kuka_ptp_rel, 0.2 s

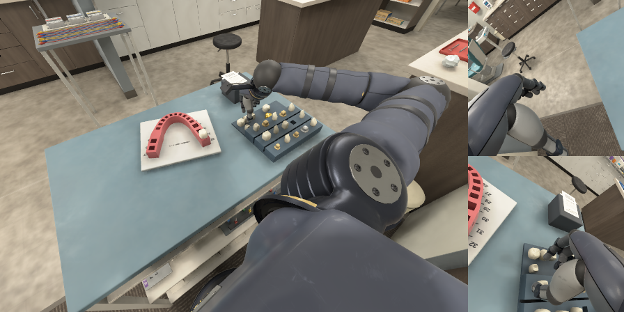R joints 111 105 -115 125 50 -71 64, 393 -505 123, -1 0 -100, 80 -61 -1, 26, tips 15 18 124, 16 76 126, 6 44 74, -10 40 66, -21 39 60. L joints 87 61 -55 127 75 -100 59, 460 240 311, 0 0 -100, -100 0 0, 96, tips 15 12 123, 21 -106 124, 4 -106 125, -13 -107 122, -28 -104 102. Torso joints 719. Base. Head -52 52. Camera 97 -59 564, 38 -48 -79, -78 -62 0

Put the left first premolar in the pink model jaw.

R: PTP_REL {A1 -0.28, A2 5.90, A3 0.56, A4 -2.96, A5 5.79, A6 8.54, A7 -18.38}
R: GRIP(25.9)
L: PTP_REL {A1 -0.45, A2 0.17, A3 -0.19, A4 0.30, A5 -0.39, A6 0.39, A7 0.14}
SET_torso({t1 3.5})
